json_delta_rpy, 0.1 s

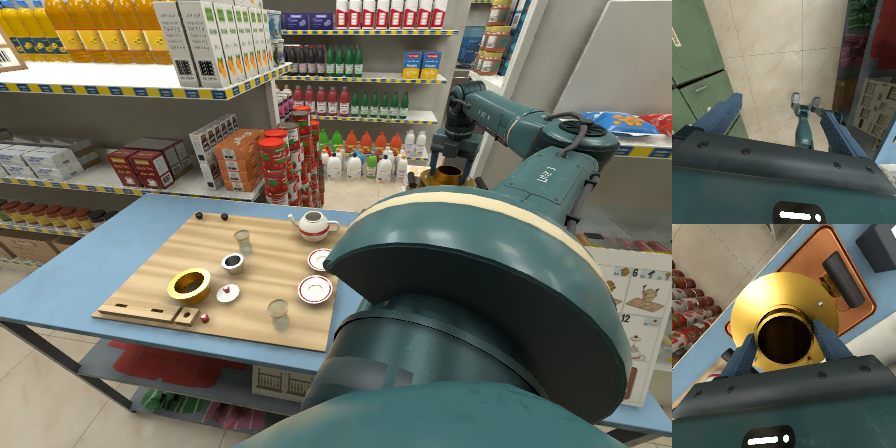R 84 -806 1049, -3 -14 -99, -98 18 1, 77. L 452 369 1134, 0 0 -100, 0 -100 0, 110. Base. Head -63 38. Camera 69 -77 1384, 36 -70 -62, -89 -46 0

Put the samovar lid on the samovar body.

{"right": {"position": {"x": -0.1, "y": 0.2, "z": -1.4}, "grip": 0.62}}
